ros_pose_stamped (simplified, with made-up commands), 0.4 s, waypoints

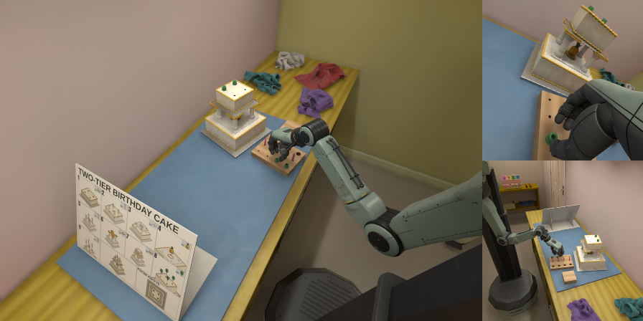R 338 481 84, 3 4 -100, 58 81 5, 27, tips 19 33 148, 31 80 150, 8 79 149, -14 48 80. Base. Camera -300 294 790, 57 32 -75, 49 -87 -1
pose: {position: {x: 0.3382, y: 0.4809, z: 0.0843}, orientation: {x: 0.304, y: 0.952, z: 0.022, w: 0.008}}
gripper: {position: 0.0270}
thumb: {thumb_x: 0.0192, thumb_y: 0.0331, thumb_z: 0.1483}
index: {index_x: 0.0306, index_y: 0.0796, index_z: 0.1502}
middle: {middle_x: 0.0082, middle_y: 0.0787, middle_z: 0.1494}
ring: {ring_x: -0.0137, ring_y: 0.0481, ring_z: 0.0800}
base: {forward: 0.0000, left: 0.0000, turn_left: 0.000}

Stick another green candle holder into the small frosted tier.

pose: {position: {x: 0.3377, y: 0.4795, z: 0.0602}, orientation: {x: 0.304, y: 0.952, z: 0.022, w: 0.008}}
gripper: {position: 0.0277}
thumb: {thumb_x: 0.0192, thumb_y: 0.0329, thumb_z: 0.1483}
index: {index_x: 0.0305, index_y: 0.0805, index_z: 0.1500}
ring: {ring_x: -0.0137, ring_y: 0.0481, ring_z: 0.0801}
